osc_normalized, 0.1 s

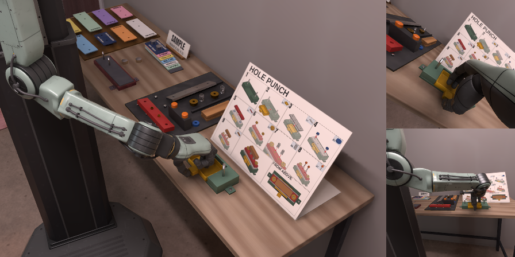R 269 355 23, -3 17 -99, -18 97 17, 42, tips 19 26 148, 31 87 150, 8 86 150, -14 48 80. Base. Camera 1073 6 921, -70 30 -65, 39 92 0

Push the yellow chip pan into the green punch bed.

[-0.003, 0.021, 0.002, 0.000, 0.000, 0.000, 0.27, 0.000, 0.000, 0.000, 0.000, 0.000, 0.000, 0.000, 0.000, 0.000, 0.000, 0.000, 0.000, 0.000, 0.000, 0.000]
